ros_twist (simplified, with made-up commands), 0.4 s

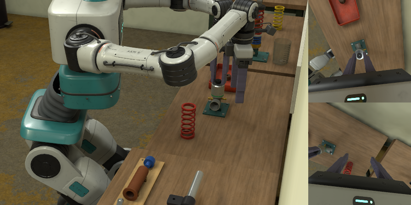R 506 -184 200, 0 0 -100, 0 -100 0, 90. L 480 50 124, 0 0 -100, 90 -44 0, 28. Base. Camera 249 -1573 932, 0 87 -49, 100 0 0

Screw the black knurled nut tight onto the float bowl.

right_twist: {linear: {x: 0.000, y: 0.000, z: 0.000}, angular: {x: 0.00, y: 0.00, z: 0.00}}
right_gripper: {position: 0.090}
left_twist: {linear: {x: 0.000, y: -0.001, z: -0.001}, angular: {x: -0.02, y: 0.00, z: 0.55}}
left_gripper: {position: 0.028}
cmd_vel: {linear: {x: 0.000, y: 0.000}, angular: {z: 0.000}}
